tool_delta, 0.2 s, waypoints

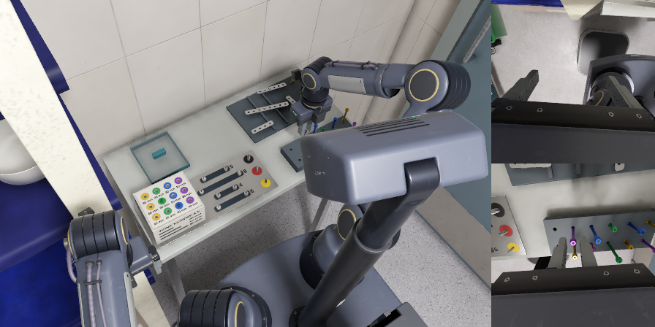R 213 983 759, 0 100 0, 84 0 54, 20. L -194 820 252, 0 100 0, 86 0 52, 110. Base. Camera 1944, 3 84 54, 100 -4 0

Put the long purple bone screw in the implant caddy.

R500500500501500500480 L500500500
